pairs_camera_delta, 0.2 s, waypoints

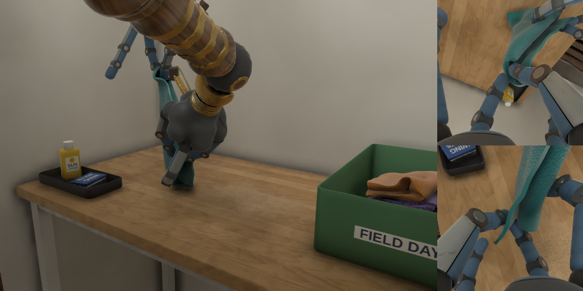R -92 17 813, -37 52 77, 90 41 16, 1, tips 0 -10 179, 72 0 180, 0 11 178, -70 0 179. L -139 -180 891, 3 96 26, 61 19 -77, 3, tips 0 11 180, 116 0 177, 2 -12 179, -129 0 171. Base. Camera 339, 0 -97 -25

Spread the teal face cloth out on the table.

R: position x=+4 y=-5 z=-13 rotation rx=-2.5 ry=-1.2 rz=-3.4 grip=-1 thumb thumb_x=+0 thumb_y=+7 thumb_z=-4 index index_x=-3 index_y=+0 index_z=-1 middle middle_x=+0 middle_y=-8 middle_z=-4 ring ring_x=+0 ring_y=+0 ring_z=+0 | L: position x=-3 y=+3 z=-1 rotation rx=-0.1 ry=-5.2 rz=-1.8 grip=-3 thumb thumb_x=+0 thumb_y=-10 thumb_z=-6 index index_x=+0 index_y=+0 index_z=+0 middle middle_x=-1 middle_y=+12 middle_z=-7 ring ring_x=+0 ring_y=+0 ring_z=+0 | base forward=+0 left=+0 turn_left=+0.0
